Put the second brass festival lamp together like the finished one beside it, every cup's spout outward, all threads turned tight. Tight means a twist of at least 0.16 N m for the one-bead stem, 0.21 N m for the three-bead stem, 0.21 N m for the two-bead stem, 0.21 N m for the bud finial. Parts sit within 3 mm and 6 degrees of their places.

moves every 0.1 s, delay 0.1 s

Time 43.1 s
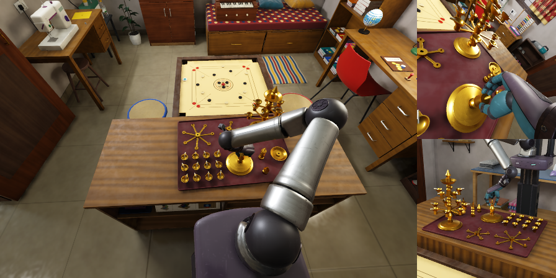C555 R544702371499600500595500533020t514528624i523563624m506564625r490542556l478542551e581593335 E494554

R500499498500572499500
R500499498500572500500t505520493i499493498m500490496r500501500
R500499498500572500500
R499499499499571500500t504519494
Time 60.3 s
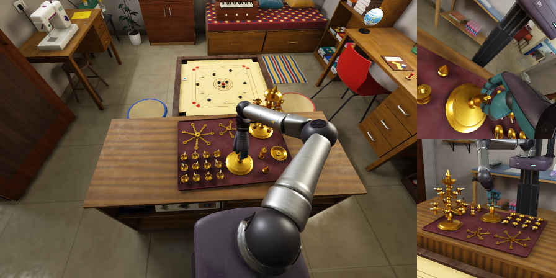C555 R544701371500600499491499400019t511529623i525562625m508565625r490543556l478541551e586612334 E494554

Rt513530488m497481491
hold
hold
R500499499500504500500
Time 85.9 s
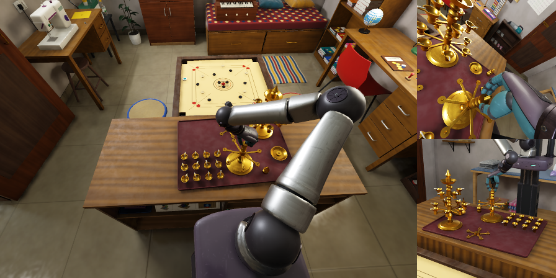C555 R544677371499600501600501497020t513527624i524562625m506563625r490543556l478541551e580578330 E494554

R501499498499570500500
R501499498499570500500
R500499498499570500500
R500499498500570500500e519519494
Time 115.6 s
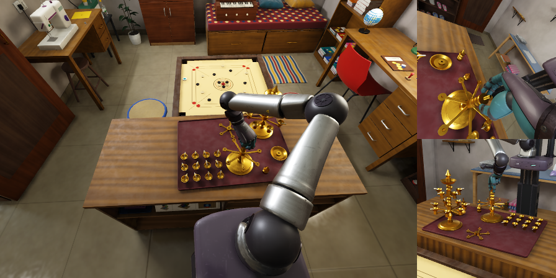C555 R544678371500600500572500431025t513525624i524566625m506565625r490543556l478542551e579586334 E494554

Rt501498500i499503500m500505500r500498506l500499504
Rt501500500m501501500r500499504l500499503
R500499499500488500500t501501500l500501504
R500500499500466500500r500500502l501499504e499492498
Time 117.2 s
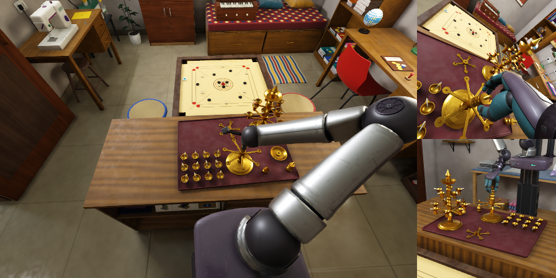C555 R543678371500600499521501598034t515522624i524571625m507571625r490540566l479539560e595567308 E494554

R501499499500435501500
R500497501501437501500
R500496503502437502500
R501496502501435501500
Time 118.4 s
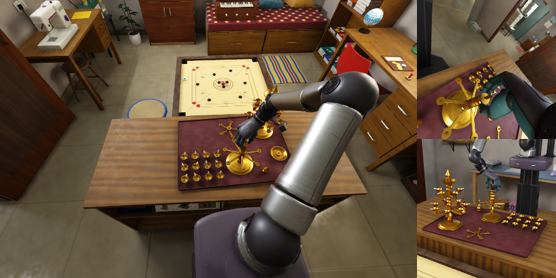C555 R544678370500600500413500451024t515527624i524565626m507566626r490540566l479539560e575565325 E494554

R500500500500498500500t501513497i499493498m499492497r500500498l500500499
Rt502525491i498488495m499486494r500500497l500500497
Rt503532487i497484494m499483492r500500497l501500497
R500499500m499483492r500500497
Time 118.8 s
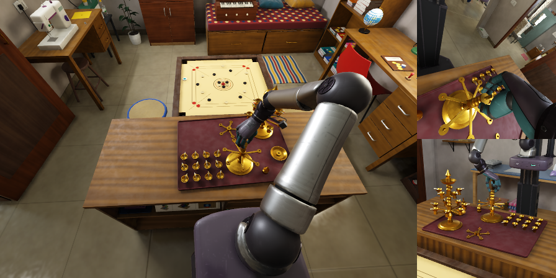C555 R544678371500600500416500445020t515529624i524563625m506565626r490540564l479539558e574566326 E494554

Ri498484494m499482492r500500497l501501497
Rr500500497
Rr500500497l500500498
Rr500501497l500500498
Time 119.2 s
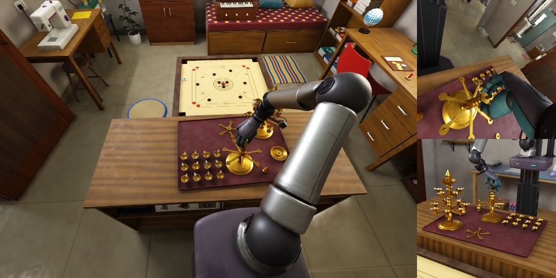C555 R544678371500600500416500445019t516530624i525563625m505564625r490540561l479540555e574566326 E494554

hold
R499499499500511500500
R499499499500527500500r499501498l500501499
R500499499500542500500e510484481
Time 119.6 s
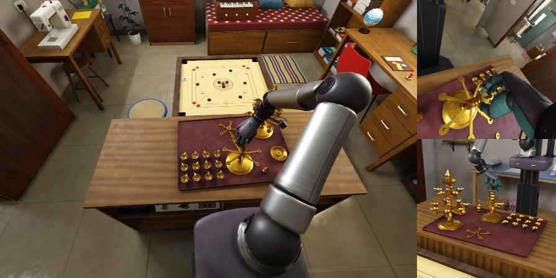C555 R544678371500600500415500447019t516530624i525563625m505564625r490541558l479540553e574566326 E494554

R500499499500549500500
R500499500501551500500r500501499l500501499
R500499500501552500500
R500499500501547500500
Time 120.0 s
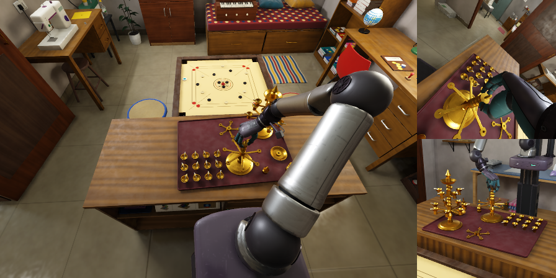C555 R544678371500600499400500496019t516530624i525563625m505564625r490542556l478541552e578560319 E494554

R500499500500539500500
R501499500500532500500
R501499500500528500500
R501499500501527500500
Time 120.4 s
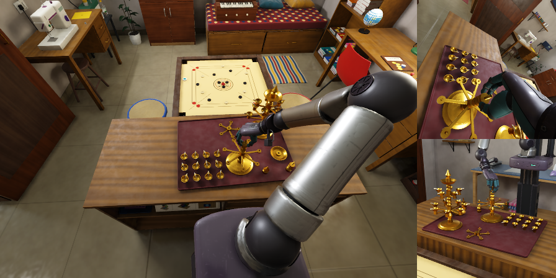C555 R544678371500600499410500544019t516529624i525563625m505564625r490542556l478542551e580555312 E494554

R501499500501527500500
R501499500501527500500
R501499500500526499500t501531487r500501500
R501499500500526500500
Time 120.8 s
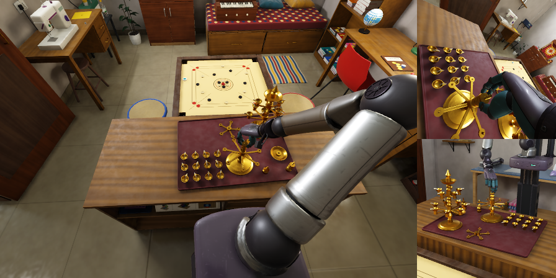C555 R544678371500600500428500570019t516529624i525563625m505564625r490542556l478542551e584554308 E494554

R501499500500526500500
R501499500501527500500
R501499500501527499500e533526487
R501499500501527499500
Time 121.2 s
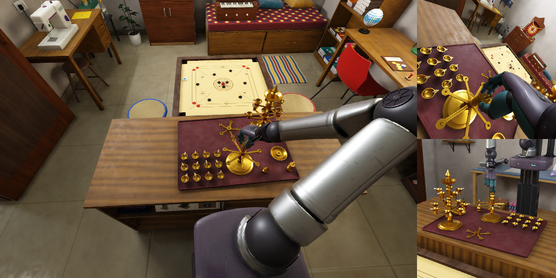C555 R544678371499600499453500588019t515530624i525563625m505564625r490543556l478542551e591557303 E494554

R501499500500527500500
R501499500500527500500e517523500
R501499500500527500500
R501499500501527499500
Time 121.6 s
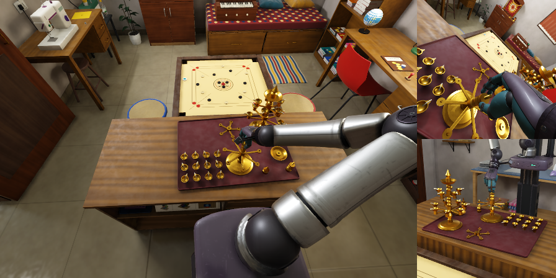C555 R544678371499600499483501599019t515530624i525563625m505564625r490543556l478542551e599566301 E494554

R501499500501526499500
R501499500501526499500e497511516
R501499500500527500500
R501499500500527500500
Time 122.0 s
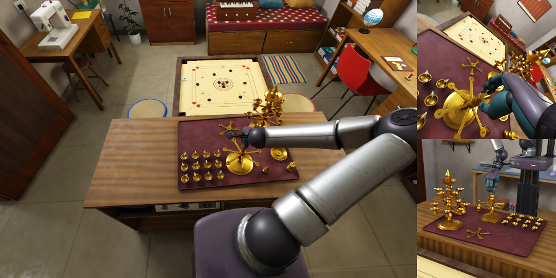C555 R544678371500600500514500599019t515530624i525562625m505564625r490543556l478542551e600571305 E494554

R501499500500527500500e490508521
R501499500500527499500i496484494
R501499499500527499500
R502499499500527499500
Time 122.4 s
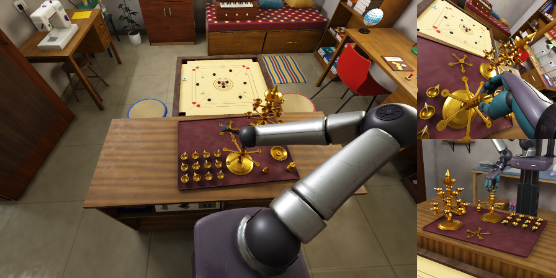C555 R544678371499600500544500590019t514530624i525562625m505564625r490543556l478542551e597574311 E494554

R502499499500527500500e487509520
R502499499500530500500
R502499499500535500500
R502499499500539499500e481514526
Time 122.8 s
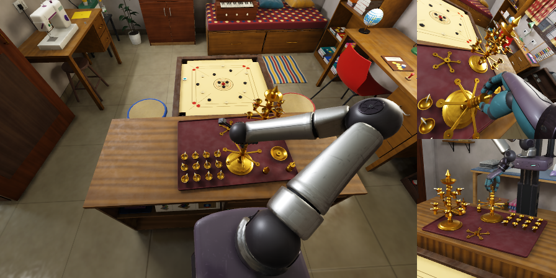C555 R544678371499600500570501572019t514530624i525563625m505564625r490543556l478542551e593576318 E494554

R501499499500541499500
R502499498499542499500
R501499498500490500500t509531487m500482492
hold
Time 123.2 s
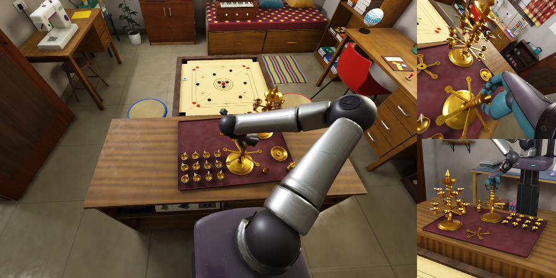C555 R544678371500600501594500534018t508530623i525560624m506565625r490543556l478542551e587581326 E494554

Rt513532487i496487495
hold
Ri496484494m499484493
R500499499500502500500
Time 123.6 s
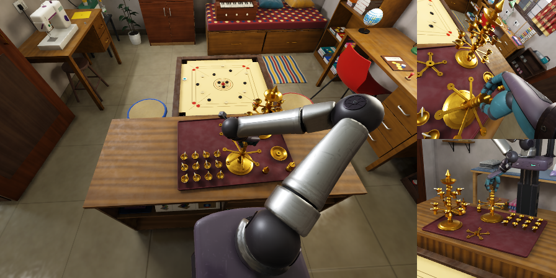C555 R543678371499600501585500552019t512529624i524562625m507564625r490543556l478542551e589578323 E494554

R500499499500506500500e499505504
R500500499500510500500t508533486i497483494
R500500499500513500500
R500499499500514500500
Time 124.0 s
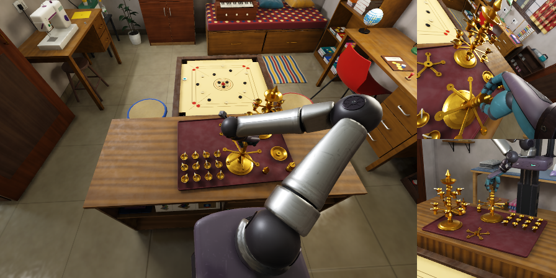C555 R544678371499600501588500547019t512529624i523562625m507564625r490543556l478542551e588579324 E494554

R500499499500515500500t511533486m499483492
R500499499500513501500
R500500498500509501500
hold
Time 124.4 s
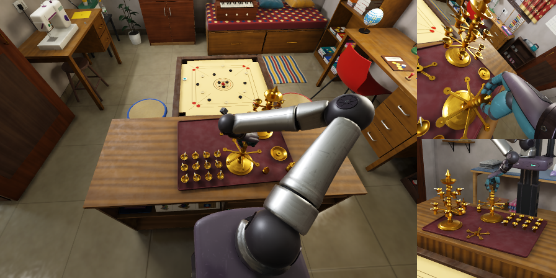C555 R544678371500600501594500533019t510529623i523562625m508565626r490543556l478542551e586581326 E494554

Rt513534486m497482492
hold
Rt514534485
hold
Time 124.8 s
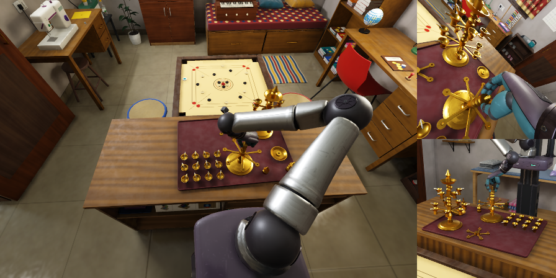C555 R544678371499600501596500529019t510529623i523562625m507565626r490543556l478542551e586581327 E494554

R500499498499501500500
R500499498499512500500t515533485
R500500499499525500500e491512512
R500500499499536500500
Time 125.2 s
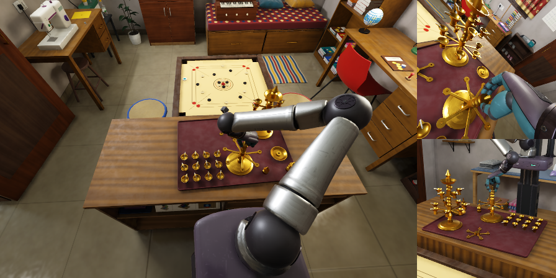C555 R544678371499600501596500527019t512529624i523562625m506564626r490543556l478542551e586581327 E494554

R500500498499541500500
R500500498499542500500
R500500496499543500500t507531486m499481491e486505511
R498500496499543501500t493520491i499488495m499482492e487502509
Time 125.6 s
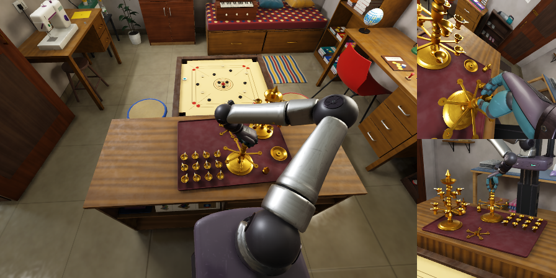C555 R544678371500600501599500484004t527541620i522556624m506563625r490543556l478542551e582586331 E494554

R495500497500542501500t492511497e483496509
R494500498500542501500t492511496m499486494e487498507
R493500499500542501500t492512495i498487495m500485494e492503506
R493501499500542501500t492513494i498486495m500484493e500511504
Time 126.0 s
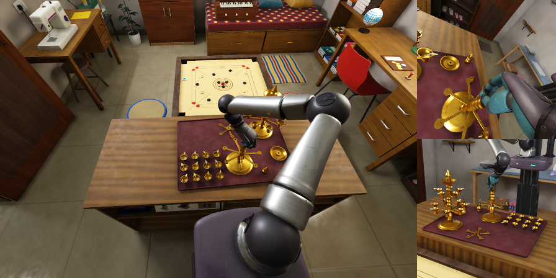C555 R545678371500600500580500440000t527550618i523556624m505558624r490543556l478542551e578585334 E494554

R493501501501542501500
R493502502501542501500t493513494i498484494m497483492
R493502502501542501500
R493502502501542501500t493514493i498483493m499482491
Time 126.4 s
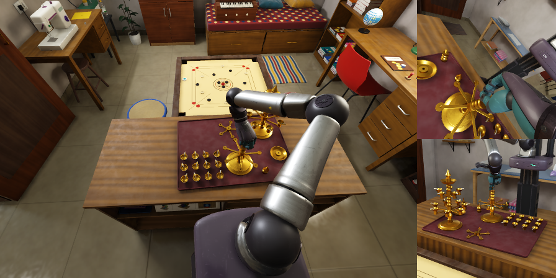C555 R545678370501600500542499409000t526551618i523556625m506559625r490543556l478542551e579588334 E494554

R494502503501543501500
R495502504501543501500m500481491e520511489
R496502505502543501500t491515492e524513486
R497502505502543501500
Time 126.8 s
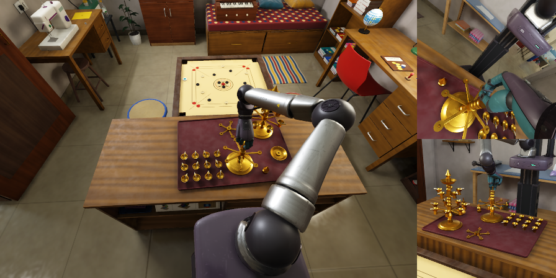C555 R544677370501600499495499400000t528551618i526556625m509558626r490543556l478542551e585590332 E494554

R497502505502543500500
R497502505501543500500
R498502506502543500500
R499502506502543500500
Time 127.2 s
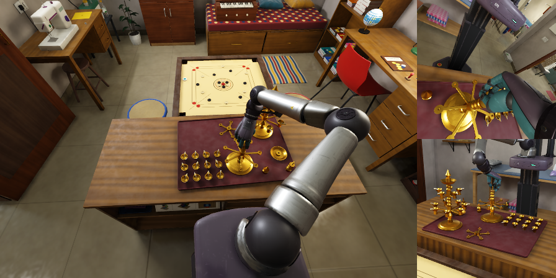C555 R543678370501600499449499414000t528551618i527556625m503557626r490543556l478542551e593592326 E494554

R501502506502543500500e528503470
R501502506502544500500e528504468
R503502506502544500500e528506466
R503502506502544500500e525501465
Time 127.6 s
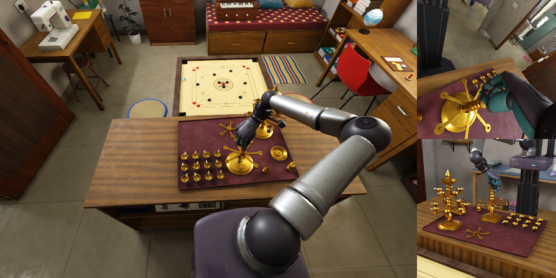C555 R543678370500600499415500448000t528551618i527557625m503556625r490543556l478542551e602592317 E494554

R504502505502543500500e524502464
R505502505502543499500e520496465
R506502504502543499500
R506501504502544499500
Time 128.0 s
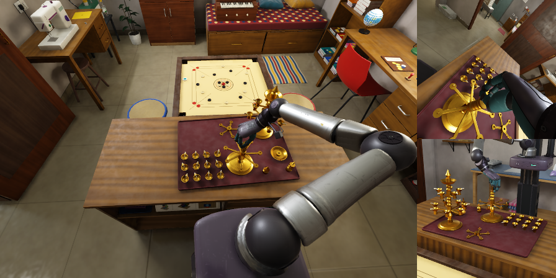C555 R542678370500600499400500494000t527551618i527557625m503555625r490543556l478542551e609592306 E494554

R506501503501544500500
R507501503501544500500
R507502502501543499500i493482493
R507502501501543499500
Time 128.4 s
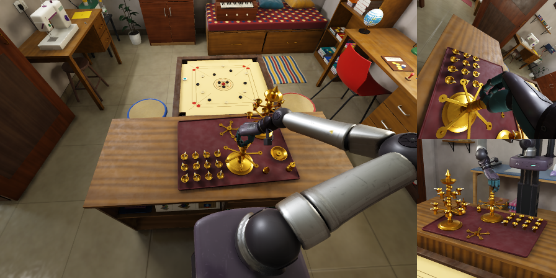C555 R542677371500600498409500542000t526551618i527557625m503556625r490543556l478542551e610582298 E494554

R506502500501543499500i495481492
R507502499501541499500
R508501499501537499500
R508500498501527499500
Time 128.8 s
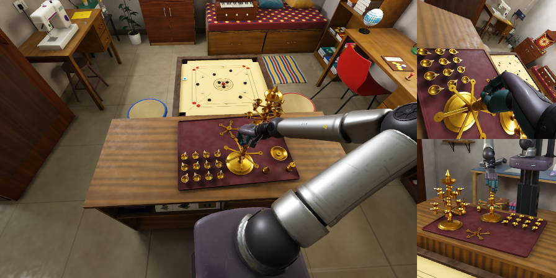C555 R542678371499600498439501579000t524551618i522557626m503555625r490543556l478542551e595561302 E494554

R508499498
R508500498501507499500
hold
hold
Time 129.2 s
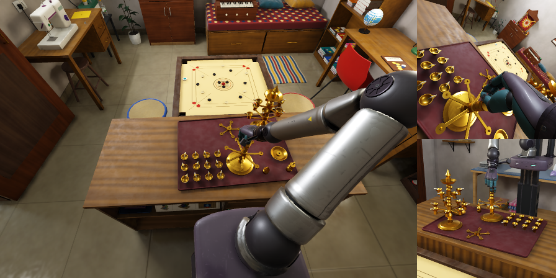C555 R542678371499600499459500591000t524551618i523557626m504553624r490543556l478542551e582551307 E494554

hold
R501499499500500500500
hold
Rt496514491i497482492
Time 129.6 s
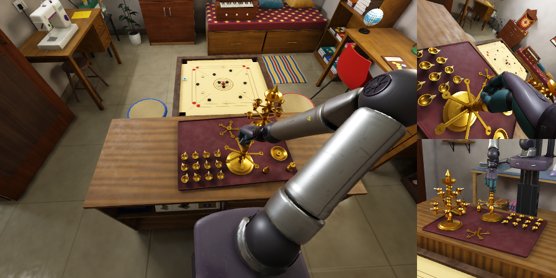C555 R542678371499600499459500591000t524551618i523557626m504553624r490543556l478542551e581551307 E494554

Ri497482493
Rt496513491i498483493
Rt497512491
R502499498t495504496i500489496m502490494r500499502l500499501
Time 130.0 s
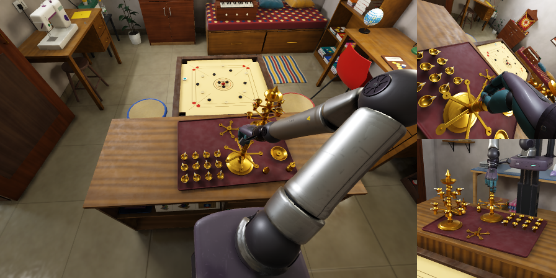C555 R541677371498600499459500591000t523551618i521557626m503554625r490543556l478542551e581551307 E494554

R500499499t493488502i501502500m502501498r500498506l500499503
R500497499t493479504i502512502m502508500l501497506
R500495499t493479504m501506499r500499507l501498507
R502492499t494468506i501518501m501519500r500499505
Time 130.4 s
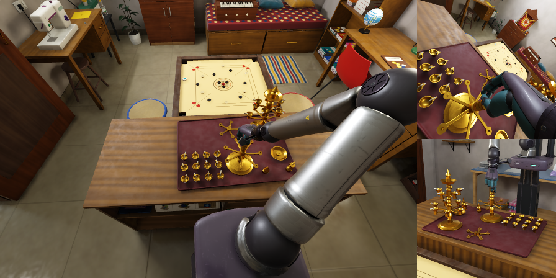C555 R541677372499600499459500591004t520543617i523563627m506560625r490541562l479539556e580551308 E494554

R501490500t495471504m500515500r500499503l500500502
R501485501501499499500t497476502i500508499r500500501l500500501
R500481500501498499500t500495501i500502499m500502500
R500478499501496499500t501504501i500500499
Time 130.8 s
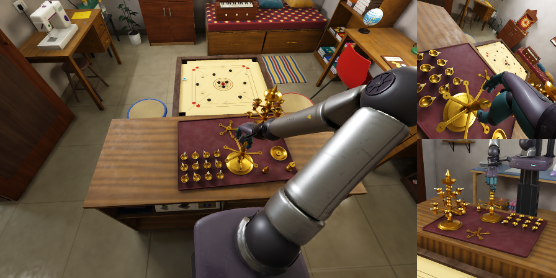C555 R541673372499600499459500591053t513509623i524577627m506576625r490540566l478539559e579549305 E494554

R500479499501495499500t501508500
R500484500t501505500i500499499
hold
hold
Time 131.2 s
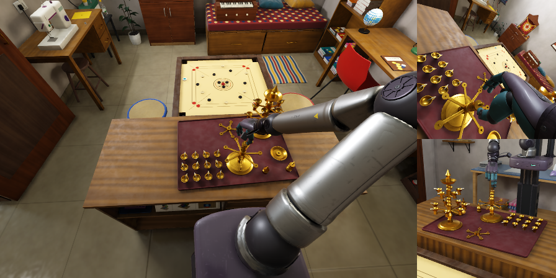C555 R541667372500600500455500589045t515516623i524576626m507576625r490540566l478539560e580546300 E494554

R500499499t500501501
Rt500501501
hold
Rt500501500
R500500498500498500500i500499500
R497504495500490500500t500505500i500497500m500498500r500500499l500501499
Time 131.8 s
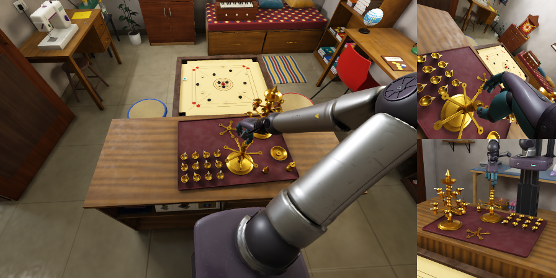C555 R541667372500600500455500589044t515518624i524576625m507576625r490540566l478539560e581546299 E494554

R494507493500480500500t500501500i500499500m499500500r500500501l501500500
R489511491500469501500m500499500r500500501
R485513490500462502500
R483514490500458502500
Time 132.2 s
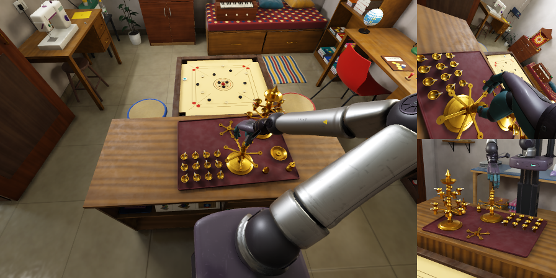C555 R538670370500600500434500575041t515519624i524575625m506575625r490540566l479539560e591554298 E494554

R481514490500457502500
R480514490500457502500
R480515490500457502500
R480515491499456502500
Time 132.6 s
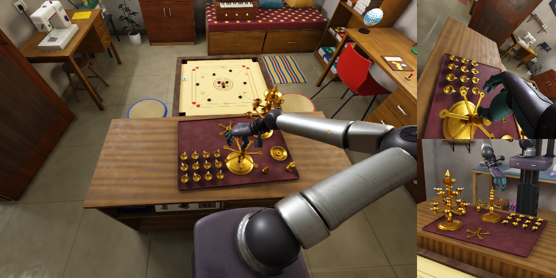C555 R532675367498600499406499535041t515519624i524575625m507575625r490540567l479539560e607578300 E494554

R481516493499456501500
R481515495499456501500
R482516497499457501500
R483515500498457501500
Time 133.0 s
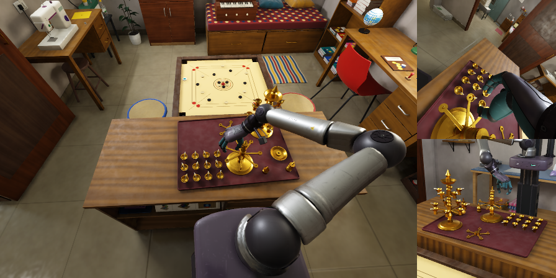C555 R526680365498600497401497484041t515519624i524575625m507575625r490540567l479539560e607595310 E494554

R484515502498456500500
R485515505498456500500
R486515507498456500500
R487516510499457499500
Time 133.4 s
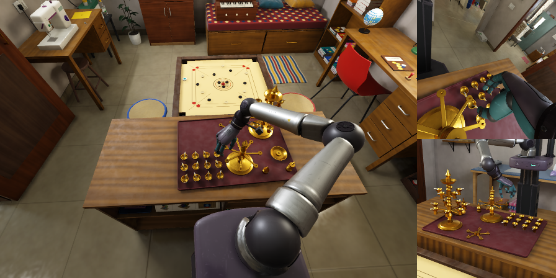C555 R521685366499600494422496438041t515519624i524575625m507575625r490540567l479539560e596604325 E494554

R488515512499457499500
R489515515499457499500
R489515517499457499500
R490516518499457499500
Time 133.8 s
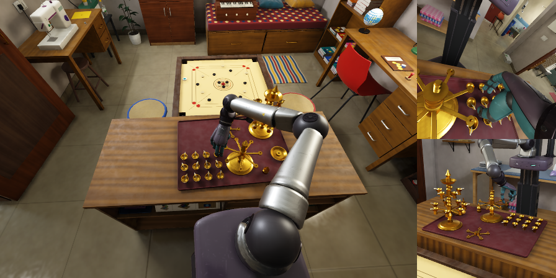C555 R517691370503600493461495408041t515519624i524575625m507575625r490540567l479539560e580609338 E494554

R490517518499457498500
R491520519499457498500
R491524519499457498500
R492532518500459498500
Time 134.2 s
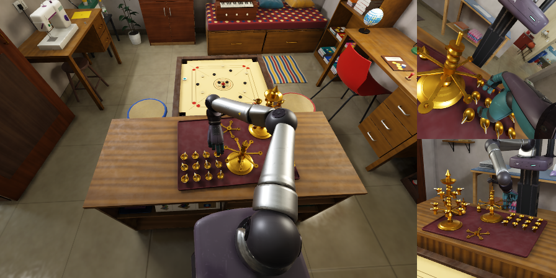C555 R514697377507600494510494401041t515519624i524575625m507575625r490540567l479539560e560613346 E494554

R493539516500464499500
R495540510500474499500
R498536506
R500524502501494500500
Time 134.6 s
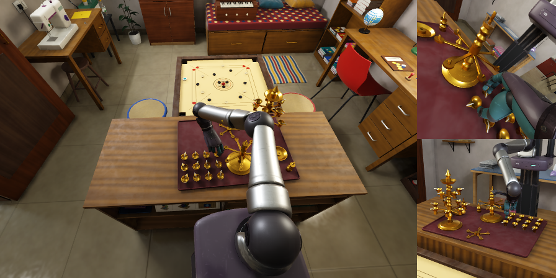C555 R512710382510599497547492412041t515519624i524575625m507575625r490540567l479539560e544619349 E494554

R501512500
hold
hold
hold
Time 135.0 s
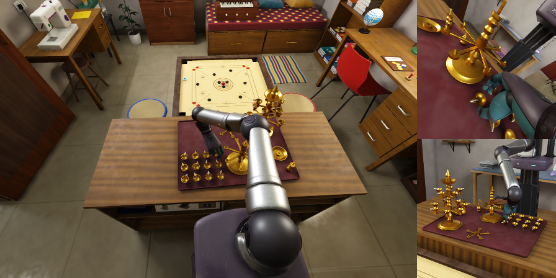C555 R512714383510599498550493414041t515519624i524575625m507575625r490540567l479539560e541623349 E494554

hold
hold
R501499499
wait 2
R503504498
R504509498
R504513498
R503513498500499499500
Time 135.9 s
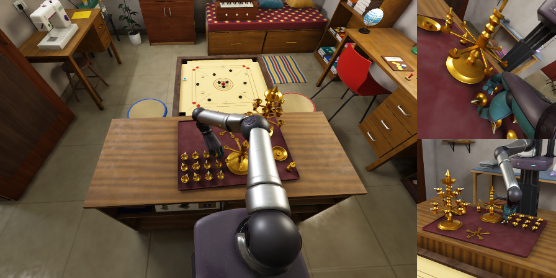C555 R512716382510599498550493413041t515519624i524575625m507575625r490540567l479539560e541624349 E494554

R502512499t500505500i500497500m500498500r500500499l500500499
R501511499i500495500m500496500l500501500
R501510499t500503500i500498500m500498500
R501509499t500507498i500496499m500496499r500500498l500501498
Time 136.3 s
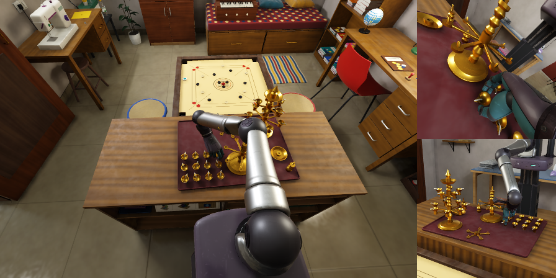C555 R513720382511599498550492414034t515523624i524571625m507572625r490540566l479539559e540626349 E494554

R501508499t500504500i500496500m500495500r500500501l500499500
R501506499i500496500r500500501l500499501
Ri500499500m499500500r500500501l500500501
Rt500506499i500497499m500497499r500500498l500501498
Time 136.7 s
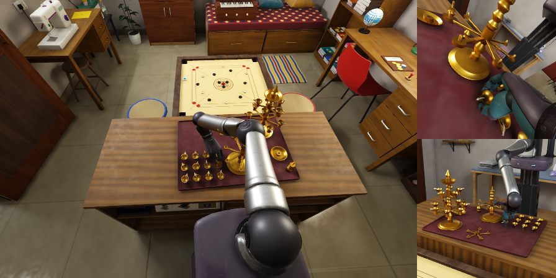C555 R513723382511599498550492414026t515527624i524567625m506567625r490540566l479539560e539629348 E494554

R500500499t500501500i500499500m500499500r499500500l500501500
Rt500505499i500497500m500497500r500500499l500500499
R500500499t500502501i500497501m500497501r500500501l500499501
Ri500496500m500496500
